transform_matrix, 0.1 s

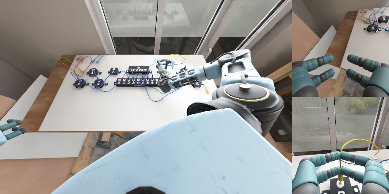R 511 -426 100, 79 -61 -5, -61 -79 0, 0, tips 19 -6 109, 19 5 109, -19 7 108, -19 -6 108. L 460 394 183, 78 0 -62, -18 -95 -23, 26, tips 19 21 109, 19 -21 109, -19 -21 109, -19 21 109. Base. Head -30 61. Camera 108 -33 575, 41 -24 -88, -51 -86 0
right matrix: 0.040 -0.611 0.791 0.511 -0.031 -0.792 -0.610 -0.426 0.999 -0.001 -0.051 0.100; gripper: 0.000; thumb: 0.019 -0.006 0.109; index: 0.019 0.005 0.109; middle: -0.019 0.007 0.108; ring: -0.019 -0.006 0.108
left matrix: 0.595 -0.184 0.783 0.460 -0.298 -0.955 0.002 0.394 0.747 -0.234 -0.623 0.183; gripper: 0.026; thumb: 0.019 0.021 0.109; index: 0.019 -0.021 0.109; middle: -0.019 -0.021 0.109; ring: -0.019 0.021 0.109
base: 0.000 0.000 0.000
head: -0.530 1.073

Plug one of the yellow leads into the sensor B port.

right matrix: 0.041 -0.611 0.791 0.512 -0.032 -0.792 -0.610 -0.427 0.999 0.000 -0.052 0.095; thumb: 0.019 0.001 0.103; index: 0.019 -0.004 0.101; middle: -0.019 -0.001 0.102; ring: -0.019 0.002 0.102
left matrix: 0.595 -0.184 0.782 0.460 -0.298 -0.955 0.002 0.394 0.746 -0.234 -0.623 0.182; gripper: 0.025
head: -0.529 1.073
